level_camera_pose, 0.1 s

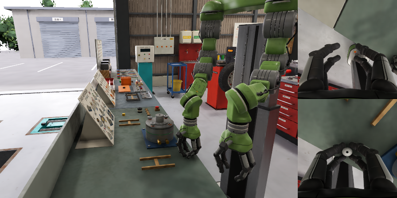R 178 503 828, 0 100 0, -72 0 69, 7, tips 18 -11 147, 18 12 147, -18 12 147, -18 -11 147. L 274 419 578, 0 100 1, -65 0 76, 37, tips 19 27 146, 18 -26 147, -18 -26 147, -18 27 146. Base. Camera 519, 0 28 96, 100 1 0
R545626457500600500428500569007t500500500i500500500m500500500r500500500 L568605394500600501435500576037t500500500i500500500m500500500r500500500 B500500500

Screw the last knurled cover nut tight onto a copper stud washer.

R545626457500600500428500569000t500505500i500494500m500494500r500505500 L568605394500600501435500576038i500499500
